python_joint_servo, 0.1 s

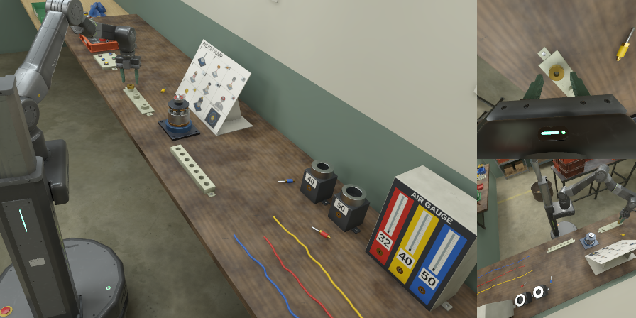R joints 33 63 49 0 69 -12, 592 -427 64, 0 0 -100, -36 -93 0, 54. Torso joints 493. Base. Camera -1232 -276 911, 75 -31 -58, -33 -94 8
arm.servo_j([0.580, 1.093, 0.848, -0.004, 1.198, -0.212])
arm.gripper.move(0.054)
torso.move(0.493)
base.move(0.000, 0.000, 0.000)

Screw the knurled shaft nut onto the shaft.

arm.servo_j([0.581, 1.118, 0.863, -0.005, 1.157, -0.213])
